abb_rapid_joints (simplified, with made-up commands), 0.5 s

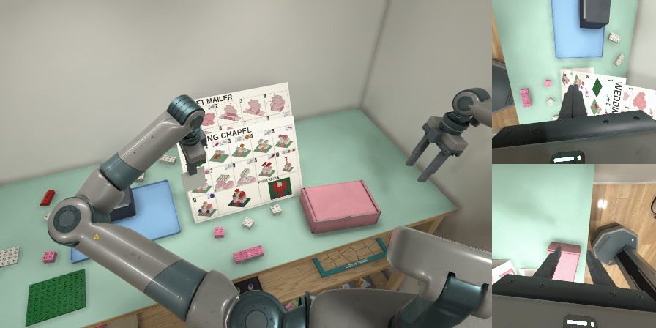R joints 112 38 -107 84 121 -83 -65, 656 -207 213, -8 25 -97, -95 -30 0, 62. L joints 106 74 -81 113 90 -105 -18, 527 487 259, 22 12 -97, 80 54 25, 0. Torso joints 602. Base. Camera -167 222 987, 71 10 -70, 13 -99 -1
T_ROB_R: MoveAbsJ [111.7,38.1,-106.6,83.8,120.5,-82.5,-65.5], v10, fine, tool0;
T_ROB_R: g_MoveTo 62.2;
T_ROB_L: MoveAbsJ [106.4,73.6,-80.9,112.9,90.2,-105.5,-18.2], v10, fine, tool0;
T_ROB_L: g_MoveTo 0.3;
Set_torso [601.9];
Set_base [0.0,0.0,0.0];

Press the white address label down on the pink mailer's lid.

T_ROB_R: MoveAbsJ [111.7,38.2,-106.6,84.0,120.5,-82.4,-65.4], v10, fine, tool0;
T_ROB_L: MoveAbsJ [105.1,54.4,-82.2,118.2,90.2,-102.6,0.2], v400, fine, tool0;
T_ROB_L: g_MoveTo 0.0;
